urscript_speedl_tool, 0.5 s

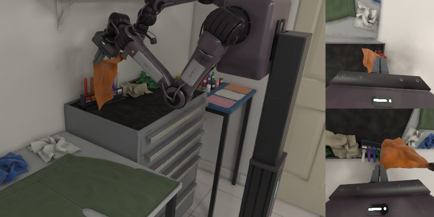R -158 323 1379, -47 87 13, -38 -7 -92, 2. L -257 323 1226, -48 84 26, -72 -55 43, 2. Base. Camera 1545, 3 39 92, 100 -7 0

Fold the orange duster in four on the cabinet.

speedl(in_tool([0.119, 0.012, 0.022, -0.19, 0.04, -0.07]), a=5) # right
rq_move(251) # right
speedl(in_tool([0.009, -0.123, 0.011, -0.08, 0.05, 0.00]), a=5) # left
rq_move(254) # left
set_base([0.000, 0.000, 0.000])
